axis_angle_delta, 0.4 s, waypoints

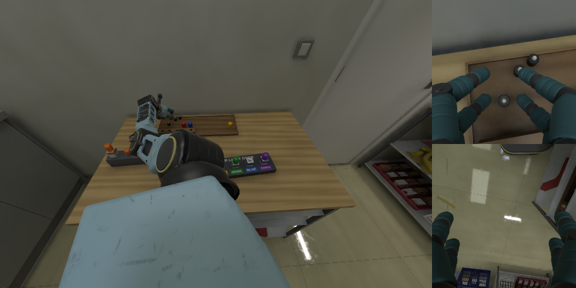R 411 -181 274, 0 0 -100, 0 100 0, 112, tips 19 -66 131, 19 66 131, -19 66 131, -19 -66 131. L -20 876 77, 24 59 -77, 93 -38 0, 31, tips 19 24 131, 19 -24 131, -19 -24 131, -19 24 131. Base. Head 74 47. Camera 73 78 618, 18 65 -74, 96 -27 0

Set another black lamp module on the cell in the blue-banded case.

right position: 0.0 0.0 0.0
left position: 0.0 0.0 -4.0; rotation: -0.37 0.06 -0.93 0.5; gripper: 3.2; thumb: 0.0 0.0 0.0; index: 0.0 0.0 0.0; middle: 0.0 0.0 0.0; ring: 0.0 0.0 0.0
base: 0.0 0.0 -0.1
head: -0.1 0.0
